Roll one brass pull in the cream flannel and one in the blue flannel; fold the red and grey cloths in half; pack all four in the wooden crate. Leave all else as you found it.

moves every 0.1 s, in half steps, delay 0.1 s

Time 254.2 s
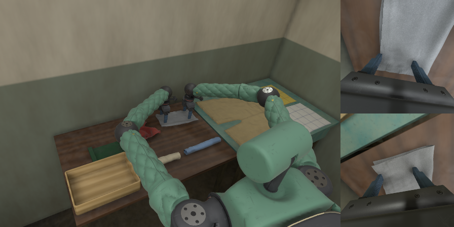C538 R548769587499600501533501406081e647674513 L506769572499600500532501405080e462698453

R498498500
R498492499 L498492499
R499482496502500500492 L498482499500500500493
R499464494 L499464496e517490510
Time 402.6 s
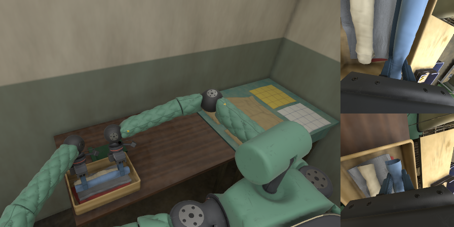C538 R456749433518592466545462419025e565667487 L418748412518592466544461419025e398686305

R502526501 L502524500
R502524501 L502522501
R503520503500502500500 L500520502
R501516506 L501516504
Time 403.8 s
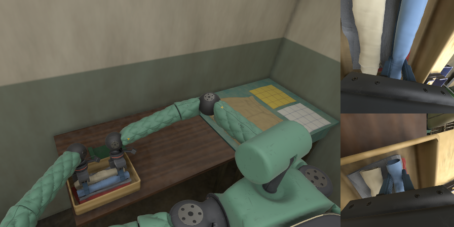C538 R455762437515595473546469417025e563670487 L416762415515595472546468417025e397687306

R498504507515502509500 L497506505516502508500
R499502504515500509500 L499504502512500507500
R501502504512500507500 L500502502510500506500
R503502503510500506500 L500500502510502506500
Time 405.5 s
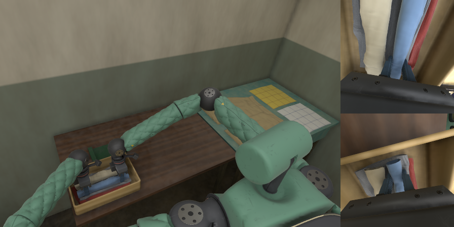C538 R454766439504600492548491413026e562662484 L415766417505599491548490413025e399686299

hold
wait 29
R502496500502500501510 L502496500502502501510
R504496499504500501508 L501496498505502503508
R504494499507500502500 L503496497505500503500
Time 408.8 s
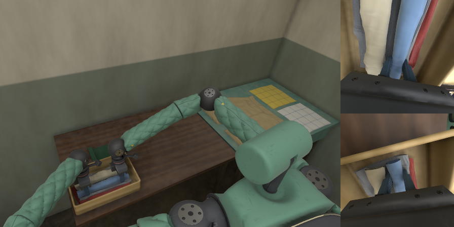C538 R454766439504600492548491413035e562662484 L415766417504600492548491413035e399686299

R503494497507500502504 L503494497505500503504
R502494500505500503500 L504494499505500503500
R504494499503500503506 L502494500505500503508
R503494497502500501500 L504494499
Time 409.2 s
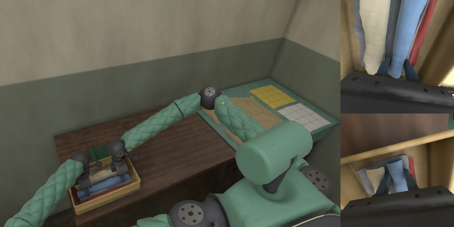C538 R454765439502600496548496413042e562659483 L415765417502600496548495412041e400686296

R503494497502500501504 L503492497502500501505
R503494497504500501500 L503492497502500501500
R503492497505500503500 L501492498505500503500
R501486498 L503488497
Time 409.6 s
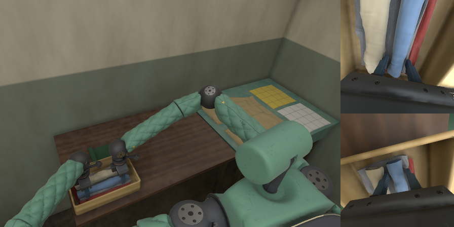C538 R454765439501600498549498413046e561658483 L415764417501600497548497412046e400685295

R502482500502500501504 L503482497502500501504
R502474500 L502474501
R502470500 L502470501
R502466500500500502500 L502466500502500501500
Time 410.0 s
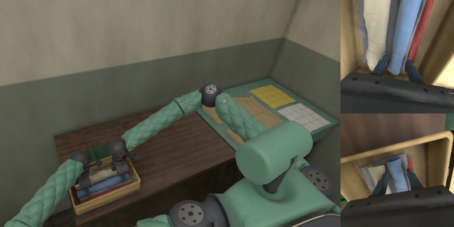C538 R454761439501600500549500413050e562655483 L415761417500600499548499412050e401685294

R504464499502500501506 L502462500502500501506
R503458497 L504458499
R503454497500500500504 L504454499500500500504
R503452497 L503452497
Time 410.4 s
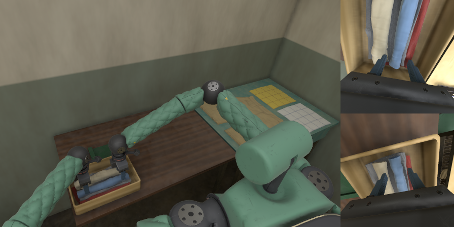C538 R454753438500600501549501413060e564650482 L416753417500600500548500412060e401684292

R503448497500500500504 L503446497500500500504
R503442497 L505442497
R505442497e500478492 L503442497
R503460497 L504460499
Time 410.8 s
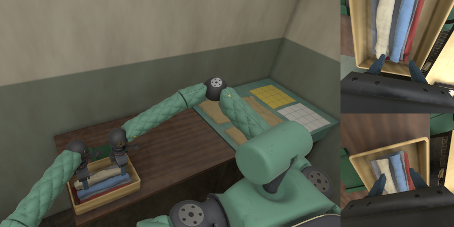C538 R454744438500600501549501413064e565646482 L416743416500600500548500412064e402683291

L502484500
L502496500
hold
R504496499
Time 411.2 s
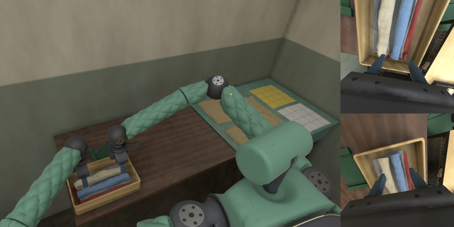C538 R454741438500600501549501413064e566643482 L416740416500600500548500412064e402683291

hold
R506496499
R508496500 L506496501
L506496501
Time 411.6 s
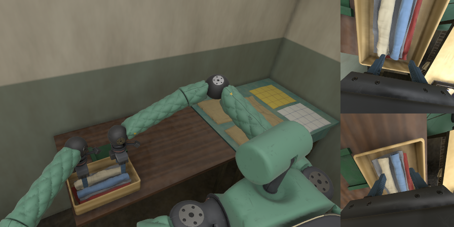C538 R455740438500600501549501413064e566643482 L416740416500600500548500412064e402683291

hold
hold
R517482504500500500507 L505478495500500500506
R533468510500500500513 L508462492500500500513
R544460518 L512452491
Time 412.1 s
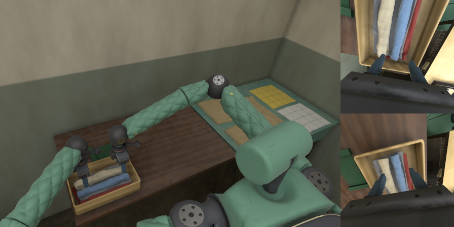C538 R456740438500600501549500413064e568642482 L416739416500600500548500412064e402683291

R546462518500500500512 L514454490500500500513
R546464518 L512456491e497504503
R548466519500500500506 L512460489500500500507e497506503
R550468519 L510460489
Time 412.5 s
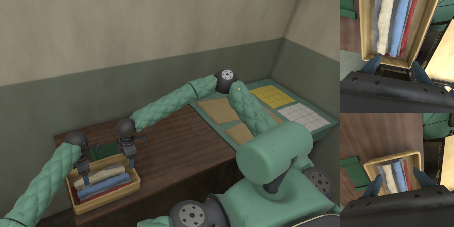C538 R465732442500600501548501413084e577637486 L419730414500600500548500412083e402683290

R553468522e541482517 L512462489
R555470522 L512464491
R559472523500500500505 L512464489500500500504
R562474524 L512466489
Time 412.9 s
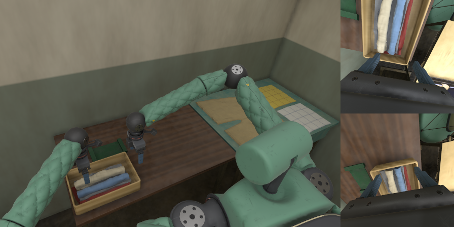C538 R475726447500600501549501413090e588632490 L420723413500600500548500412090e403683289

R562474526 L514468488500500500503
R564474527 L514468488
R569474528500500500504 L512468489
R571476528e562490516 L512470489
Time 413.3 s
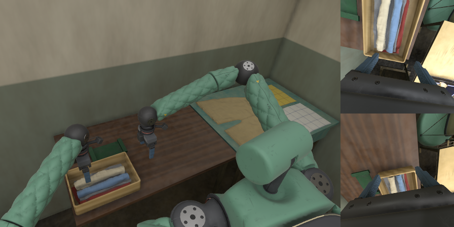C538 R487722452499600501549501413095e601629494 L422717410500600500548500412097e403682288

R573476527 L514470488498500500504
R576476531 L513470486
R578476532500500498504 L514470488
R580480532e573498513 L514472488e499508502
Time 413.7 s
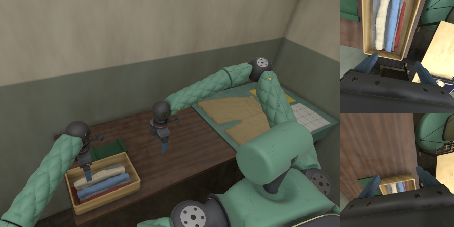C538 R502717458499600501549501413099e617625498 L424711408499600500548500412101e403682287

R582480533500500500503e577496510 L514474488500500500505
R585480535e584498508 L513474486
R587480534 L515476486
R589482536 L515478486
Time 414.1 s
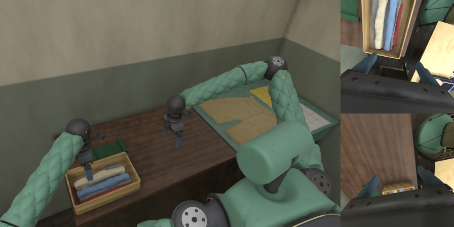C538 R518713465499600501549501413106e636624499 L427707406499600499548500412106e403683287

R594484539500500498504 L513478486500500500504
R596486540e595510499 L514478488
R590488538e589508495 L514480488
R559490523
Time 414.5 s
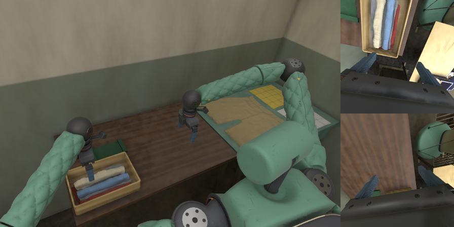C538 R537711473500600500549500413110e657625500 L429703404499600500548500412110e404683286

R524494506
L500498498
hold
hold
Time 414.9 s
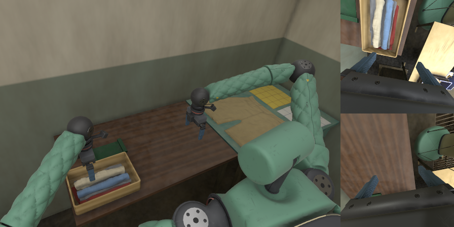C538 R544710476500600500549500413110e665626499 L430702403500600499548500412110e404683285

hold
R506498499 L508494500
hold
hold
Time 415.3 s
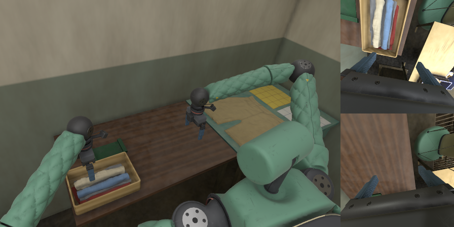C538 R544710476500600500549500413110e665626498 L430701403500600499548500412110e404683286

hold
hold
hold
R504498499
